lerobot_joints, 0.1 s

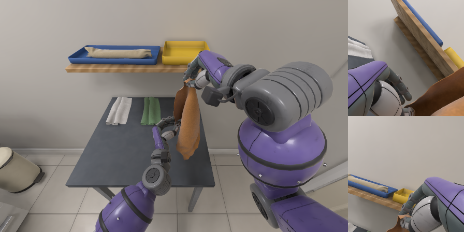R joints 58 12 -20 143 14 -93 40, 485 -40 373, 50 42 -76, 83 1 55, 0, tips 15 46 122, 22 56 125, 4 54 124, -13 51 122. L joints 27 12 -40 108 114 39 -18, 526 -5 173, 74 -67 0, -67 -74 0, 13, tips 15 -34 124, 21 -61 125, 4 -63 125, -13 -63 121. Torso joints 435. Base. Head 0 45. Camera 166 0 561, 71 0 -70, 0 -100 0
{"right_j1.pos": 58.3, "right_j2.pos": 12.1, "right_j3.pos": -20.4, "right_j4.pos": 142.7, "right_j5.pos": 13.8, "right_j6.pos": -93.2, "right_j7.pos": 39.7, "right_grip.pos": 0, "right_thumb_x.pos": 14.6, "right_thumb_y.pos": 46.1, "right_thumb_z.pos": 121.8, "right_index_x.pos": 22.1, "right_index_y.pos": 56.5, "right_index_z.pos": 125.2, "right_middle_x.pos": 4.0, "right_middle_y.pos": 54.2, "right_middle_z.pos": 124.2, "right_ring_x.pos": -12.6, "right_ring_y.pos": 50.9, "right_ring_z.pos": 121.8, "left_j1.pos": 27.2, "left_j2.pos": 11.8, "left_j3.pos": -40.0, "left_j4.pos": 107.7, "left_j5.pos": 114.4, "left_j6.pos": 38.8, "left_j7.pos": -18.0, "left_grip.pos": 14, "left_thumb_x.pos": 15.1, "left_thumb_y.pos": -34.3, "left_thumb_z.pos": 123.6, "left_index_x.pos": 20.9, "left_index_y.pos": -61.4, "left_index_z.pos": 124.9, "left_middle_x.pos": 4.2, "left_middle_y.pos": -63.2, "left_middle_z.pos": 125.0, "left_ring_x.pos": -12.6, "left_ring_y.pos": -63.5, "left_ring_z.pos": 121.4, "t1.pos": 435.4, "forward.pos": 0.0, "left.pos": 0.0, "turn_left.pos": 0.0, "pan.pos": 0.0, "tilt.pos": 44.7}

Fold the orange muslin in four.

{"right_j1.pos": 58.3, "right_j2.pos": 12.0, "right_j3.pos": -20.4, "right_j4.pos": 142.7, "right_j5.pos": 13.8, "right_j6.pos": -93.2, "right_j7.pos": 39.8, "right_grip.pos": 0, "right_thumb_x.pos": 17.0, "right_thumb_y.pos": 59.7, "right_thumb_z.pos": 115.3, "right_index_x.pos": 20.4, "right_index_y.pos": 43.6, "right_index_z.pos": 120.1, "right_middle_x.pos": 4.6, "right_middle_y.pos": 50.7, "right_middle_z.pos": 122.5, "right_ring_x.pos": -12.6, "right_ring_y.pos": 50.7, "right_ring_z.pos": 121.8, "left_j1.pos": 27.2, "left_j2.pos": 11.8, "left_j3.pos": -40.0, "left_j4.pos": 107.7, "left_j5.pos": 114.4, "left_j6.pos": 38.9, "left_j7.pos": -18.0, "left_grip.pos": 10, "left_thumb_x.pos": 15.6, "left_thumb_y.pos": -36.9, "left_thumb_z.pos": 122.8, "left_index_x.pos": 20.9, "left_index_y.pos": -59.1, "left_index_z.pos": 124.8, "left_middle_x.pos": 4.2, "left_middle_y.pos": -61.9, "left_middle_z.pos": 124.3, "left_ring_x.pos": -12.6, "left_ring_y.pos": -59.0, "left_ring_z.pos": 121.4, "t1.pos": 435.4, "forward.pos": 0.1, "left.pos": 0.0, "turn_left.pos": 0.0, "pan.pos": 0.0, "tilt.pos": 44.7}
